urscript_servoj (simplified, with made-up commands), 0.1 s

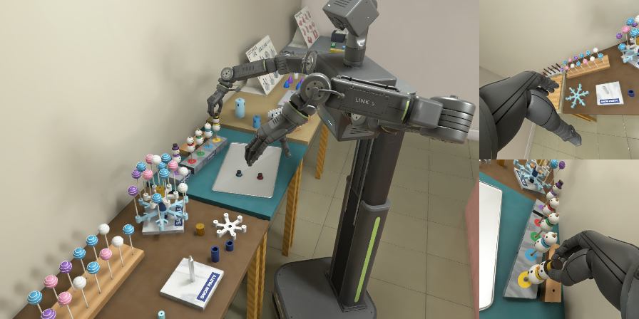R joints 13 73 -26 59 119 -53 -70, 439 -579 166, 0 0 -100, 88 48 0, 13, tips 13 27 104, 20 52 105, 6 52 105, -8 35 47, -18 35 43. L joints 18 114 2 118 103 -64 29, 427 375 532, 0 0 -100, -100 0 0, 81, tips 13 10 103, 18 -89 104, 3 -90 105, -11 -90 102, -24 -88 86. Torso joints 892. Base. Camera 647 1152 1058, -16 -82 -56, -98 18 0
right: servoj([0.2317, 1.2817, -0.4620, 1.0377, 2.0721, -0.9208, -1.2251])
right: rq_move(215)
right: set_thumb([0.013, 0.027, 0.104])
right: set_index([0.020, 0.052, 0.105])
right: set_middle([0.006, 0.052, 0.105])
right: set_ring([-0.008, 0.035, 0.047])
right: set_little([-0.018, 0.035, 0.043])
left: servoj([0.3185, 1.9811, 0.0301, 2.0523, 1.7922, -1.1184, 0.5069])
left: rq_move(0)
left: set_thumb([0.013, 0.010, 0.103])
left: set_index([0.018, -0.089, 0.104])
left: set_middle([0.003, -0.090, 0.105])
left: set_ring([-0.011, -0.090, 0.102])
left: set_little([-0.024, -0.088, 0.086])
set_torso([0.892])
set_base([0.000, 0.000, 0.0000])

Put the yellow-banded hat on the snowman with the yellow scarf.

right: servoj([0.2453, 1.2730, -0.4659, 1.0287, 2.0617, -0.9256, -1.2241])
right: rq_move(255)
right: set_thumb([0.013, 0.037, 0.101])
right: set_index([0.019, 0.047, 0.104])
right: set_middle([0.005, 0.047, 0.103])
left: servoj([0.3177, 1.9811, 0.0305, 2.0520, 1.7922, -1.1182, 0.5067])
set_base([0.000, 0.000, 0.0001])
